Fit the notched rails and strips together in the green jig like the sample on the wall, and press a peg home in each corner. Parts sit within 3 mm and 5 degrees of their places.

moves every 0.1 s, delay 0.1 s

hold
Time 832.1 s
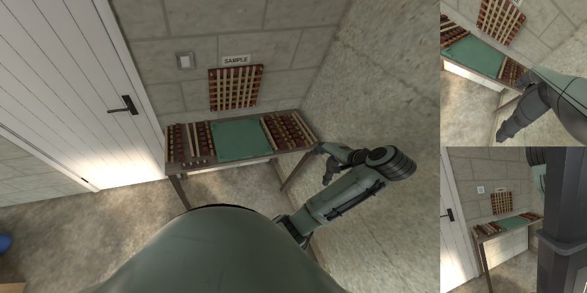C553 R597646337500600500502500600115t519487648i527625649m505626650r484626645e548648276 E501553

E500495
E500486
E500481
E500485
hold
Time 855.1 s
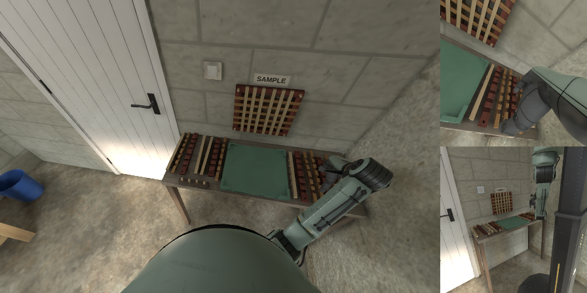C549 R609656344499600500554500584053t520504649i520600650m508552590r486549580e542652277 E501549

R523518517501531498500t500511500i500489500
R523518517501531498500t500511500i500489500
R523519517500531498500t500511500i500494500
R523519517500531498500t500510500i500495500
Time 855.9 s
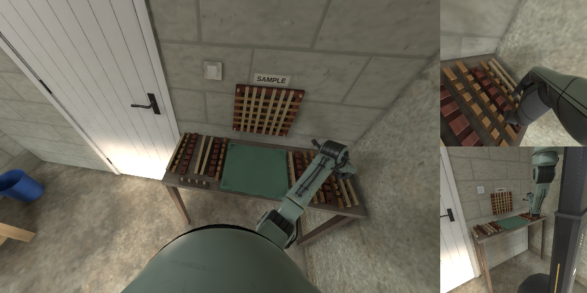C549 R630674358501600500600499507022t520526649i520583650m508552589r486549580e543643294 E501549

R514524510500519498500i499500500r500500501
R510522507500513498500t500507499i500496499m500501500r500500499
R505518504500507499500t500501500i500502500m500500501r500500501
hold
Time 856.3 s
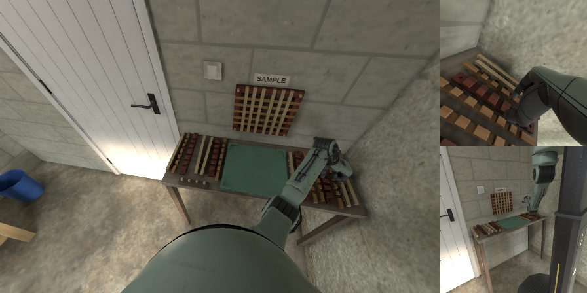C549 R635685362503600499598497483013t520532648i521577649m508553588r486549579e546637300 E501549

hold
hold
hold
hold
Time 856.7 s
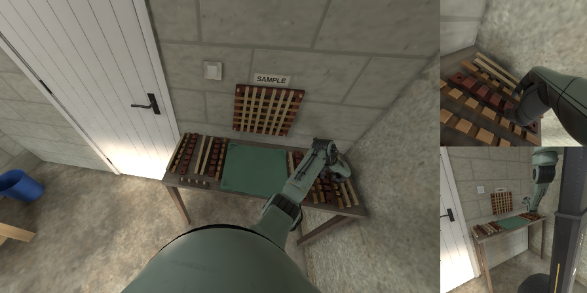C549 R635686362503600499598497482017t520531648i521581650m508553589r486548580e546637300 E501549

hold
hold
R501500499
hold
R500500500
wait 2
R500501502
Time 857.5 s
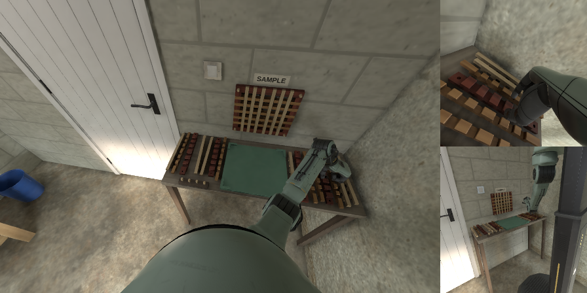C549 R636686362503600499598497482017t520531648i521581650m508553589r486548580e546637300 E501549

R500503504
R499504503500499500500
R499505501
R500505500
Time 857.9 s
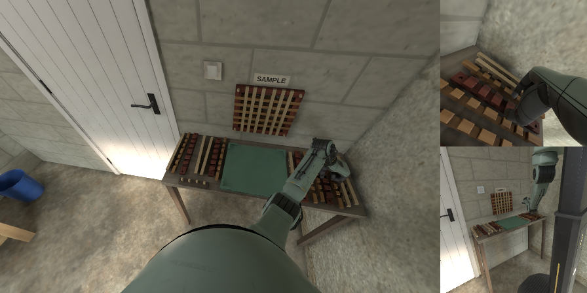C549 R635687363503600499598497483017t520531648i521581650m508553589r486548580e546637300 E501549

R500505500
R500506500
R500506500
R500506500
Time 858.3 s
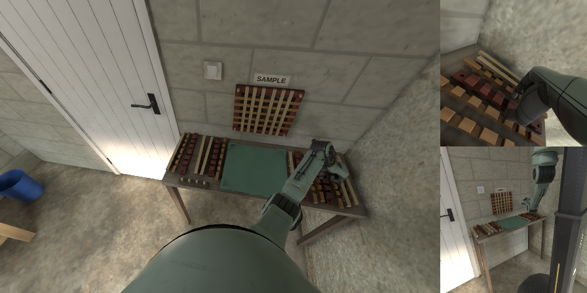C549 R636690364503600500598497483016t520532648i521581650m508553589r486548580e546636300 E501549

R499507500t499498501
R500505500
R500503500i499501501
hold
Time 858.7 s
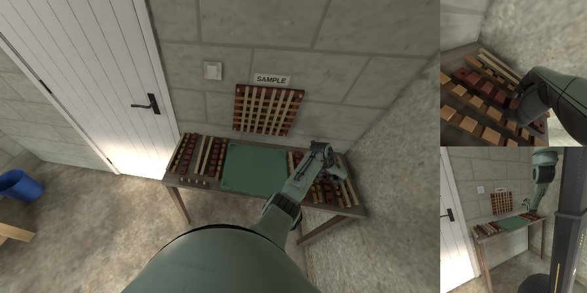C549 R636692364503600499598497483017t520530649i521581650m508553589r486548580e546637300 E501549

hold
Rt500499500
Rt500502500i500497500
Rt500505500i501494500
Rt500506500i501493500
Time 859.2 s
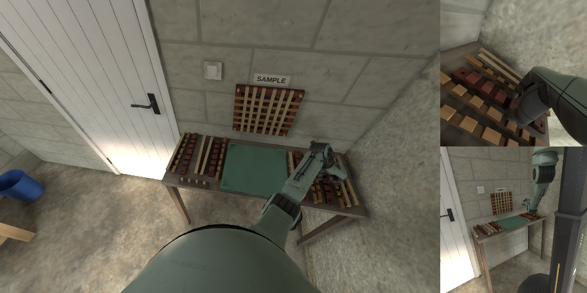C549 R636692364503600499598497483016t519532649i520580651m508553589r486548580e546637300 E501549

Rt500501500i501493500
Rt500505498i500494498r500500499
Rt501511497i502488496m500500497r500500497
Rt502519495i503484495m500500496r500500496
R500497500t502519495i503484495
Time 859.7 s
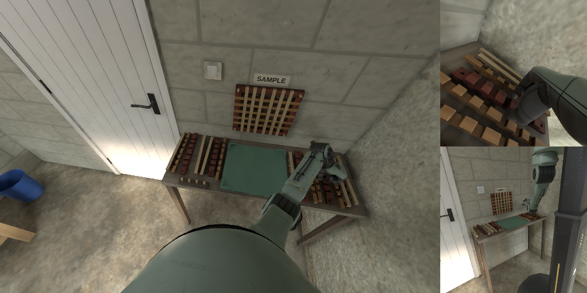C549 R636692364503600499598497483013t519532649i521577650m508553588r486548578e546637300 E501549

R500493500m500500496r500500496
R500487500m500500496
R499482500m500500496r500500497
R493476501m500500496r500501497
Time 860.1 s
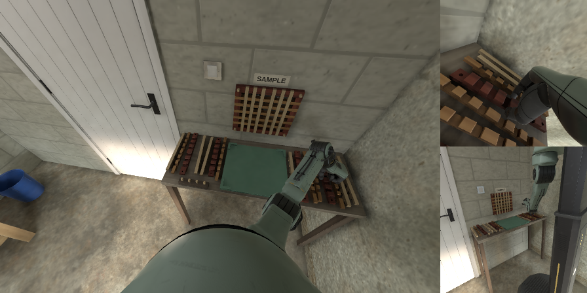C549 R636688364503600500598497483012t520534649i521577650m508553583r486548574e546637300 E501549

R483472502
R468476505m500500496r500501497
R453485508500501500500
R445493509500501500500m500501497r500501497
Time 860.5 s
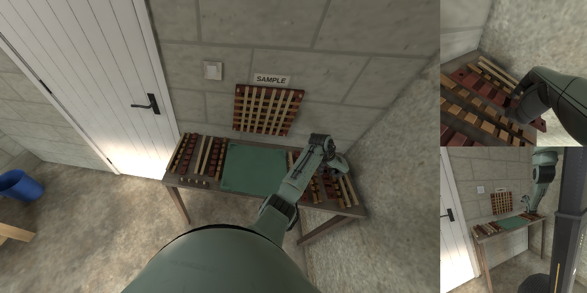C549 R625678365504600500598496483012t519534649i521577650m508553579r486549571e538641300 E501549

R443498509
R443501509500500501500
R443502509501500501500m500500499r500502499
R446503508
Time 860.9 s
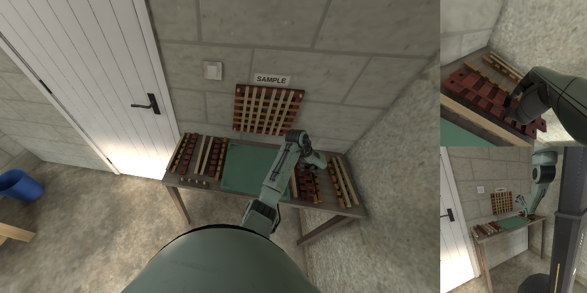C549 R601677369504600501598496482013t519534649i521577650m508554576r486550568e526648298 E501549

R451505508
R463507507500500501500
R476509504
R488509502
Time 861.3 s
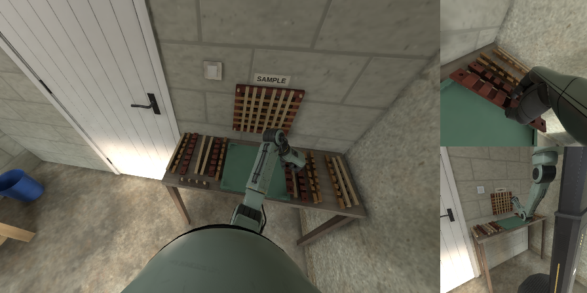C549 R582679372504600502598496482012t519534649i521577650m508554576r486552567e518651297 E501549

R496508500
R499506500
R500505500
R500503500
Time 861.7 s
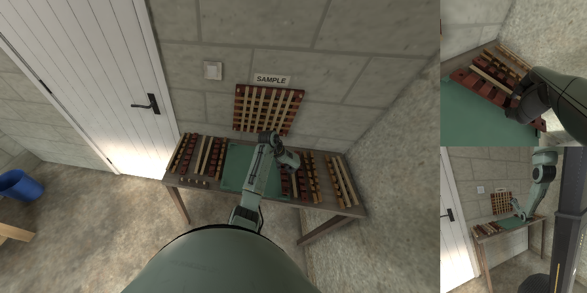C549 R580682372504600502598497482012t519534649i521577650m508554576r486552567e517652296 E501549

hold
Rt503517495
hold
hold
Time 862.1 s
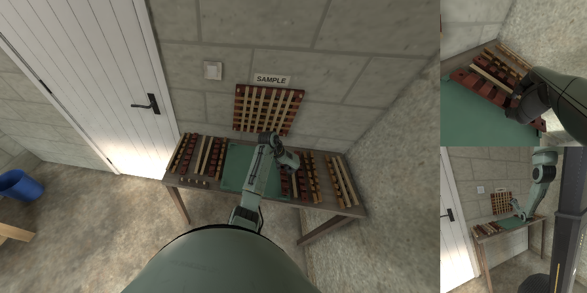C549 R580683372504600502598497482012t520534648i521577650m508554576r486552567e517652296 E501549

R499502501499501500500
R499504501496503500500
R500506501496502499500
R500507501
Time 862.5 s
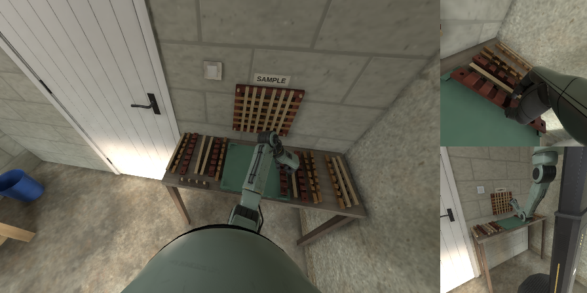C549 R580684372504600498598496479012t520534648i521577650m508554576r486552567e517651298 E501549

R500505502499500500500
R501502504
R501503504501500500500
R500505501503500500500
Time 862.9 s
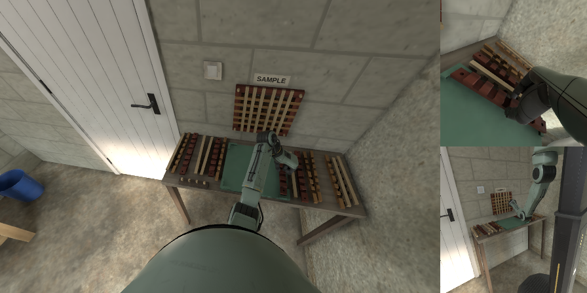C549 R581687374504600497598495480012t520534648i521577650m508554576r486552567e518650299 E501549

R499505499504500499500
R499505499503500499500
R501504499502500500500
R504502498
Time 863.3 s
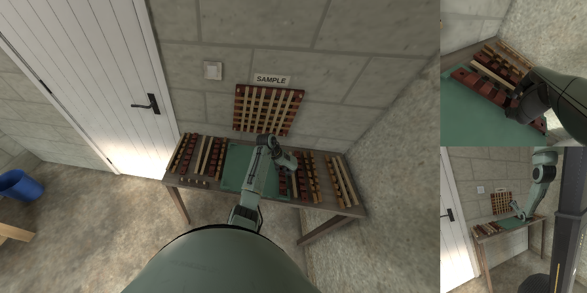C549 R580689373505600501598495479012t520534648i521577650m508554576r486552567e517652296 E501549

R504500498
hold
hold
R501500499t503511498i501489497
Rt500503500i500497500
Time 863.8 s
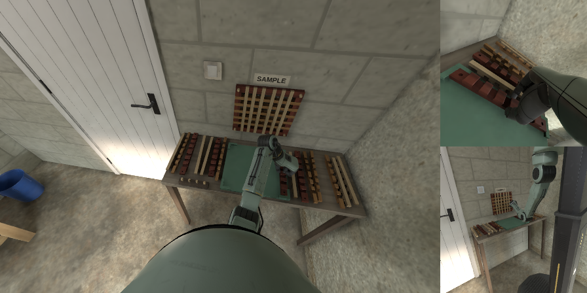C549 R582689373505600502598496479014t520533649i521577650m508554576r486552567e517652296 E501549

Rt500499500i500501500
hold
Rt500500499i500501499
R500501500i500501500
Rt500498500i500503500
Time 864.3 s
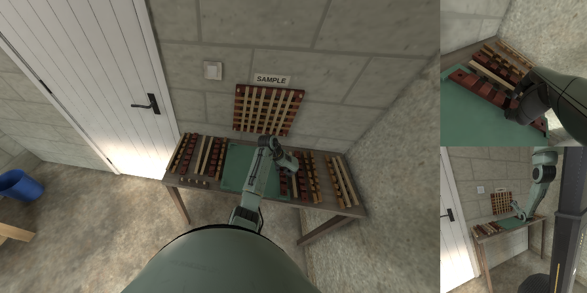C549 R582689373505600502598496479016t520531648i521578650m508554576r486552567e517652296 E501549

Rt500498500
R500499500
R499496500m500500501r500500501
R499491500t500501500i499501500m500499506r500498505
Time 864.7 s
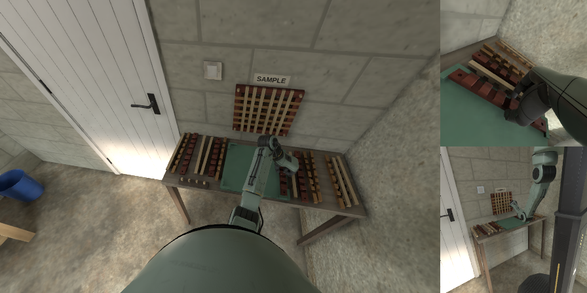C549 R582689373505600502598496479019t519529648i521581650m508554576r486552568e517652296 E501549

R500485501m500498509r500499506
R496481502i499501500m500498509r500499506
R484478504501500500500m500498505r500499506
R470479508502499499500m500500503r500498505
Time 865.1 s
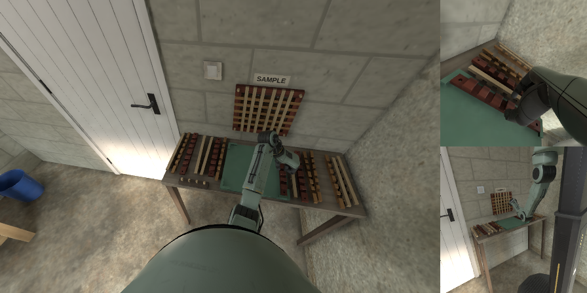C549 R578681374505600503598496479018t520530648i520582650m508551585r486550575e516651297 E501549

R456486513503499499500m500500503r500498505
R447494516503499500500
R444499517504499500500m500501502
R444501517504499500500
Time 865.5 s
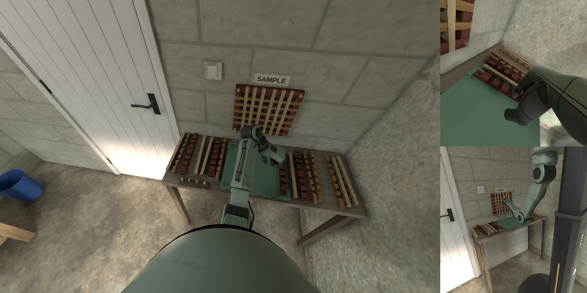C549 R557677380506599508598495481018t520530648i520582650m508551588r486548580e507652298 E501549

R444501517504499500500m500501501
R444500517504499500500
R443500517504499500500
R444500516503499500500
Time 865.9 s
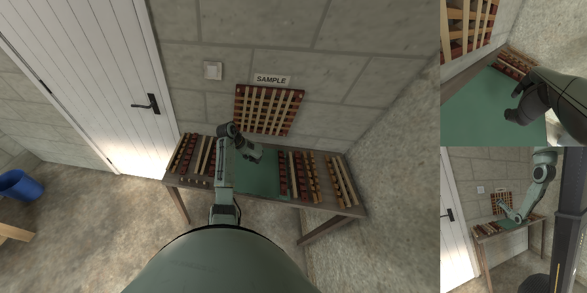C549 R532677388507599515598495481018t520530648i520582650m508552589r486548580e497652300 E501549

R444500516503499500500
R444500517504499501500
R444502517504498501500
R446505516504498500500
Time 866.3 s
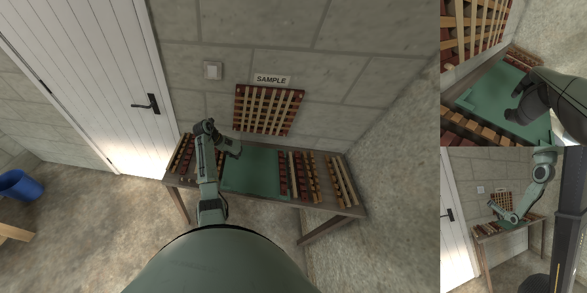C549 R507677395507598520598496483018t520530648i520582650m508552589r486548580e487649304 E501549

R450511515504499500500
R459517512503499501500
R474519508502499501500
R488517503
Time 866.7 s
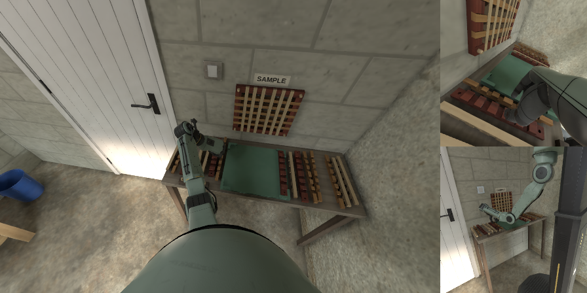C549 R490684401508597524599496484018t520530648i520582650m508552589r486548580e479645306 E501549

R496509501
hold
hold
hold
R501506501501500500500
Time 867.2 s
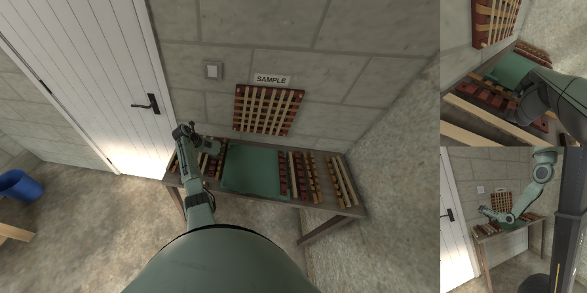C549 R488686401507597525599497484018t520530648i520582650m508552589r486548580e478645306 E501549

R501511502
R500512501
R500509501
R500507500
